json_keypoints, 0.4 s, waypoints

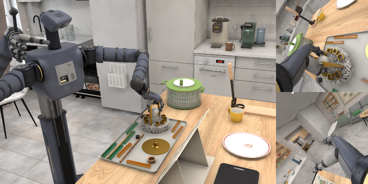R 517 -381 647, 95 29 -13, 30 -95 5, 96, tips 15 -12 123, 21 106 124, 4 106 125, -13 107 122, -28 104 102. L 529 278 107, -12 8 -99, -56 -83 0, 38, tips 15 -19 124, 24 -71 125, 6 -73 125, -10 -40 61, -21 -40 55. Camera 1409 -892 866, -60 70 -40, 77 63 -6
{"right": {"points": [403.9, -415.9, 662.7, 500.0, -325.5, 644.1, 535.0, -436.0, 649.5], "thumb": [14.9, -12.0, 123.1], "index": [21.1, 105.6, 124.2], "middle": [3.9, 106.3, 125.3], "ring": [-12.5, 106.7, 121.6], "little": [-28.2, 104.4, 102.2]}, "left": {"points": [543.2, 268.5, 225.8, 512.7, 254.2, 107.0, 544.8, 302.1, 107.0], "thumb": [15.4, -19.3, 124.3], "index": [23.6, -71.3, 125.4], "middle": [6.0, -72.5, 125.2], "ring": [-9.8, -40.0, 61.3], "little": [-21.0, -40.1, 55.2]}}

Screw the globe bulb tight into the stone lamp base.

{"right": {"points": [403.5, -415.9, 662.8, 499.6, -325.6, 644.1, 534.5, -436.1, 649.5]}, "left": {"points": [534.5, 262.9, 225.7, 508.3, 271.5, 107.0, 548.6, 285.7, 106.8], "thumb": [15.6, -29.7, 123.1], "index": [23.6, -66.3, 124.4], "middle": [6.0, -66.9, 124.2], "ring": [-9.7, -41.0, 57.7], "little": [-21.2, -41.0, 52.6]}}
